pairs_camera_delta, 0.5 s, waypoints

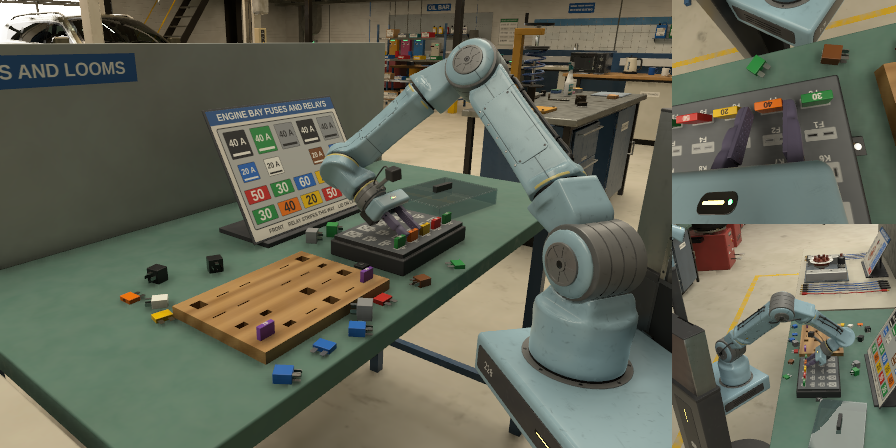R 137 16 1078, 64 71 -29, -62 25 -74, 36. Base. Camera 429, 0 -95 -33

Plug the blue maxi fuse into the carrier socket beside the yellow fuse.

position x=-22 y=-33 z=-34 rotation rx=+2.9 ry=-8.9 rz=+1.6 | base forward=+0 left=+0 turn_left=+0.0
